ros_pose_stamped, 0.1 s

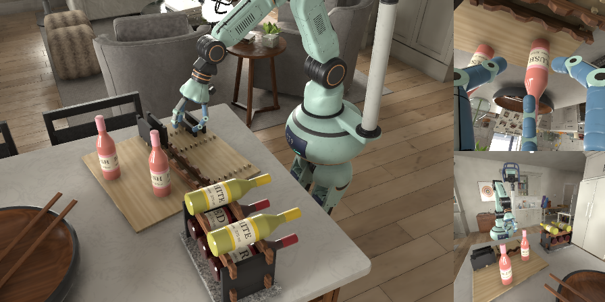R 574 46 211, 45 6 -89, 3 100 8, 61, tips 0 -39 147, 33 20 147, -34 19 147. Base. Camera 928 1139 954, -34 -73 -60, -90 43 -2
pose: {position: {x: 0.5739, y: 0.0461, z: 0.2113}, orientation: {x: 0.025, y: 0.973, z: 0.036, w: 0.229}}
gripper: {position: 0.0614}
thumb: {thumb_x: 0.0000, thumb_y: -0.0388, thumb_z: 0.1468}
index: {index_x: 0.0332, index_y: 0.0195, index_z: 0.1468}
middle: {middle_x: -0.0336, middle_y: 0.0194, middle_z: 0.1468}
base: {forward: 0.0000, left: 0.0000, turn_left: 0.000}

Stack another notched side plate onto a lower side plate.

pose: {position: {x: 0.5740, y: 0.0438, z: 0.2103}, orientation: {x: 0.030, y: 0.972, z: 0.035, w: 0.229}}
gripper: {position: 0.0618}
thumb: {thumb_x: 0.0000, thumb_y: -0.0385, thumb_z: 0.1470}
index: {index_x: 0.0334, index_y: 0.0198, index_z: 0.1469}
middle: {middle_x: -0.0341, middle_y: 0.0198, middle_z: 0.1470}
